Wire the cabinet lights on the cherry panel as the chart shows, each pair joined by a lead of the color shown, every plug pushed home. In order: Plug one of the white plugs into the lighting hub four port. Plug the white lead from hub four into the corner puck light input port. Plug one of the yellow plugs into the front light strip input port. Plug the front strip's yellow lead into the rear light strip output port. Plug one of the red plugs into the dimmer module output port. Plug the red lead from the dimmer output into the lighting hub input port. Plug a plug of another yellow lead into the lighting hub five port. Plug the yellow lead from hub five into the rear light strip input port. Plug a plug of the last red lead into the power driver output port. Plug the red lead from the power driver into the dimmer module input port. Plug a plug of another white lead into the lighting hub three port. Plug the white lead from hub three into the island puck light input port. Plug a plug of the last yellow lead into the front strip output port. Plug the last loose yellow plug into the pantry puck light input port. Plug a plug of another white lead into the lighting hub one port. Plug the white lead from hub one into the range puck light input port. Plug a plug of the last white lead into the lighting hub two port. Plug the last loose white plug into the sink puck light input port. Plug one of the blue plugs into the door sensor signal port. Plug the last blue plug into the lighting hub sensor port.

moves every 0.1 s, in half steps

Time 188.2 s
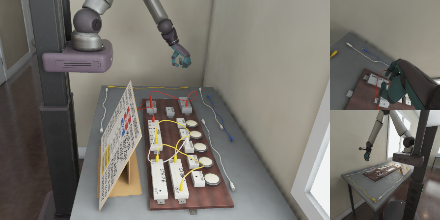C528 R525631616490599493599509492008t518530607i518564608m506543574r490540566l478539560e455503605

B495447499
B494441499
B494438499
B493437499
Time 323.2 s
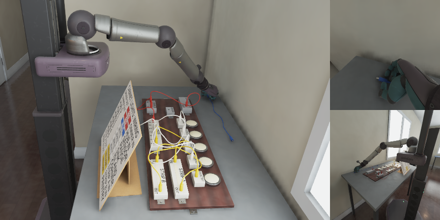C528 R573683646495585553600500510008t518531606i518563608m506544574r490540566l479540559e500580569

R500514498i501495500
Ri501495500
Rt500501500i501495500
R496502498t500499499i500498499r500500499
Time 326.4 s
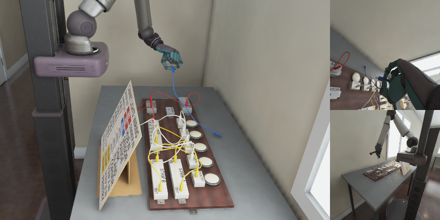C528 R512622577513581443592469477001t518534606i520556608m507545562r490543556l478542551e469505579

R478642509463522535500
R502650512467524537500
R516650510469524537500
R518640506469524535500
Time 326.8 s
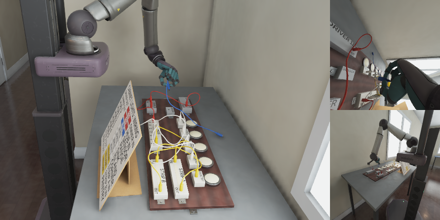C528 R510645578490568428594483470001t518534606i520556608m507545562r490543556l478542551e481530591

R516626504471522531500
R510602502477520525500
R506578500481516520500
R502548498
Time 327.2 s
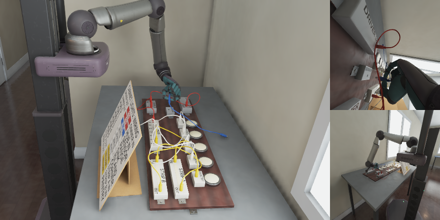C528 R511663579471554421592492461001t518534606i520556608m507545562r490543556l478542551e487554594

Rt502505498i499495497
Rt500504499i499496498m500500501
Rm500500502r500500501l501499501
Rr500499502
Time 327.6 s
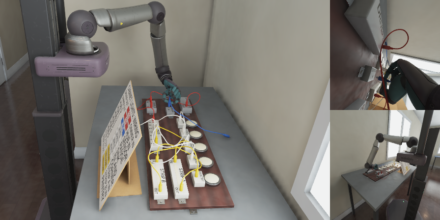C528 R511666579468551420591493459001t518534607i519556608m507545563r490543556l478542551e488558595

Rm500500502
hold
hold
hold
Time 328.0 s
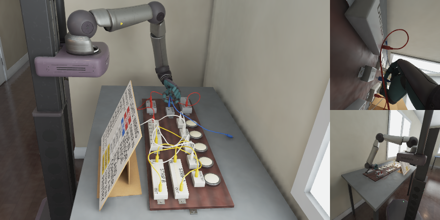C528 R511666579468551420591493459001t517534607i519556608m507545565r490542558l479541552e488558595

hold
hold
hold
hold
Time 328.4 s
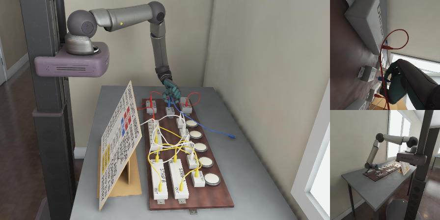C528 R511666579468552420591493459001t517534607i519556608m507545565r490542558l479541552e488558595

R498506500500500502500
R498514500500500504500
R498518500
R498516498
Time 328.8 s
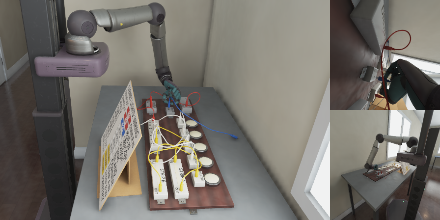C528 R511667579467551420591495459001t517534607i519556608m507545565r490542558l479541552e488560595

hold
R500504498
hold
hold
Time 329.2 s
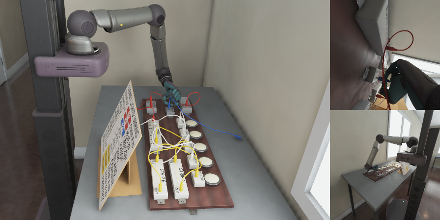C528 R512669579467551420591495459001t517534607i519556608m507545565r490542558l479541552e488561595

R498500498t501505498i501495498l500500501
Rt501506497i501495497l500501500
Ri501494497m500500499r500501499
Rt501508496i501492496l500500499
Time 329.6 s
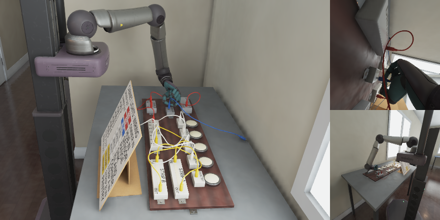C528 R512669579467551420591495459001t517534607i519556608m507545565r490542558l478542552e488561595

Rt502514492i503486492l500499500
R496502498t503519488i504482487
R496504498t504522486i505480485
Rt504524484i505478483m500500499l500501499
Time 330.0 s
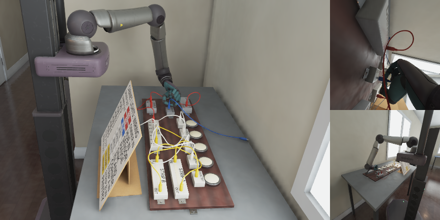C528 R511669579467551420591495459000t517535606i519556608m507545564r490543557l478541552e488561595

R498506500r499501499
R498506500
hold
hold
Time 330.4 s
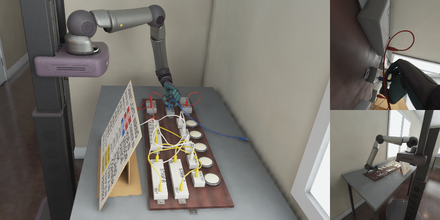C528 R511669579467551420591495459000t517535606i519556609m507545563r489543556l478542551e488562595

hold
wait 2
R496508498
R494512500
R494516500
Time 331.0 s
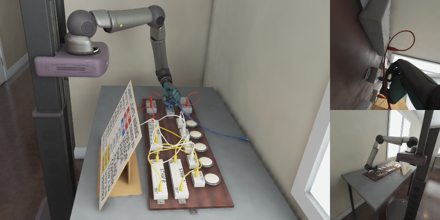C528 R511670579467551420591495459000t516536606i518556609m507545563r489543556l478542551e488562595

R496518502
hold
R496514502
R496510502
hold
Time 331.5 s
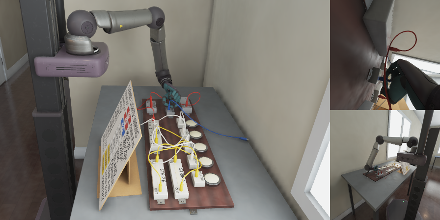C528 R511671579467551420591494459000t516536606i518556609m507545563r489543556l478542551e488564595

hold
R498504500t505521487i505479484r500499500
R500498498500500500500t503510494i502490492m500499504r500500502l500500501
Rt502497500i500505498m500498508r500499505l501499504
R500496502t502492502i499510499m500499507r500498508l501498505
R508486516t502490503i499511500
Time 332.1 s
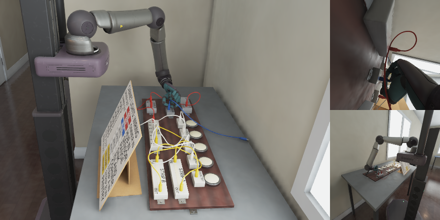C528 R511671579467551420591494459003t517533606i518560607m507543570r490542561l478541555e488564595

R515474534t501492502m500500502
R526460561t500498499i500502500m500500504r500500502l500500502
R534450573502502498500
R539434553510508494500i500499500l500500502
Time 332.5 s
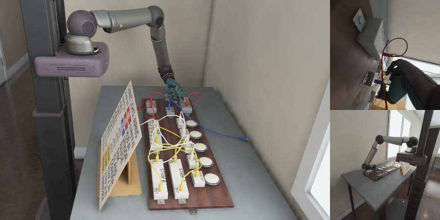C528 R515666588467551420591494459013t518527607i518567608m507543574r490541565l478540558e486563597

R542422517520518489500r500499501
R549410467529528479500
R560408430535538473500
R573416398537544465500l501499501e531386397
